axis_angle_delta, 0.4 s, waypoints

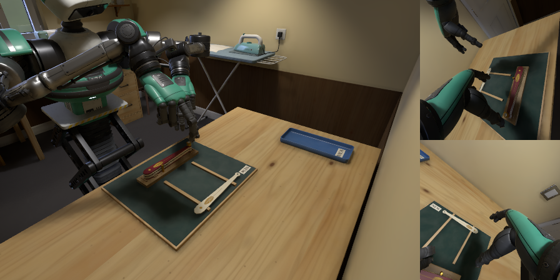R 597 -57 234, 0 0 -100, 100 0 0, 96, tips 15 -12 123, 23 106 124, 6 106 125, -10 40 66, -21 39 60. L 472 72 165, 8 -5 -100, -71 70 -9, 96, tips 15 12 123, 23 -106 124, 6 -106 125, -10 -40 66, -21 -39 60. Base. Camera 981 -398 508, -54 66 -52, 78 63 -1

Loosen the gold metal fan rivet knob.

right position: 0.0 0.0 -0.1; thumb: 0.0 0.0 0.0; index: 0.0 0.0 0.0; middle: 0.0 0.0 0.0; ring: 0.0 0.0 0.0; little: 0.0 0.0 -0.1
left position: -0.6 4.0 -4.8; rotation: 0.40 0.69 0.60 7.3; thumb: 0.0 0.0 0.0; index: 0.0 0.0 0.0; middle: 0.0 0.0 0.0; ring: 0.0 0.0 0.0; little: 0.0 0.0 0.0
base: 0.0 0.0 0.0
